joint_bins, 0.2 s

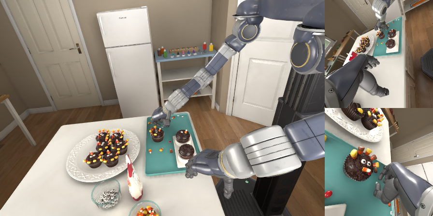R joints 8 40 -67 74 -4 -98 68, 513 -96 14, -13 -28 -95, 91 -41 0, 3, tips 18 33 107, 18 60 108, 6 43 73, -10 40 65, -22 39 59. L joints 89 99 -114 100 -45 46 109, 388 349 148, -1 -1 -100, -58 82 0, 83, tips 15 2 124, 21 -96 125, 4 -96 126, -13 -96 121, -27 -95 107. Torso joints 720. Base. Camera 495 651 575, 1 -86 -52, -99 5 -10

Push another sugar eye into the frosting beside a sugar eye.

128 128 128 129 128 128 128 24 128 128 128 128 128 128 128 128 128 128 128 128 128 128 128 128 128 128 128 128 128 128 220 128 128 128 128 128 128 128 128 128 128 128 128 128 128 128 128 128 128 128
